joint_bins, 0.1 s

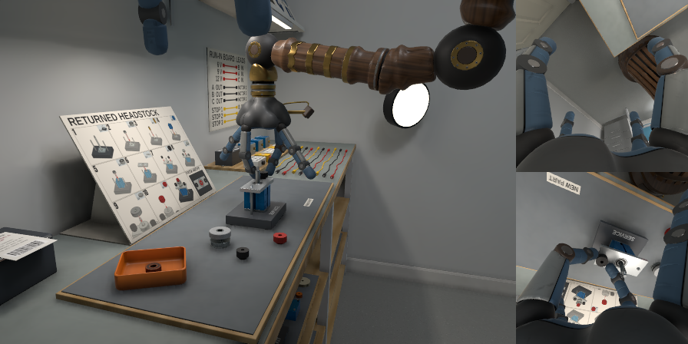R joints 15 3 8 97 -1 -100 -78, 526 -429 121, 0 0 -100, 58 82 0, 27, tips 0 -23 178, 144 0 160, 0 23 179, -145 0 157. L joints -66 62 96 120 -63 -99 37, 559 205 368, 0 0 -100, 0 -100 0, 195, tips 0 110 179, 110 0 179, 0 -110 179, -110 0 179. Torso joints 681. Base. Camera 412 435 322, 14 -96 -23, -99 -15 0

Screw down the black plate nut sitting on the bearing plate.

128 128 128 128 128 128 128 26 128 131 129 127 128 129 128 123 128 128 128 128 128 128 128 128 128 128 128 255 128 128 128 128 128 128 128 128 128 128 128 128 128 128 128 128
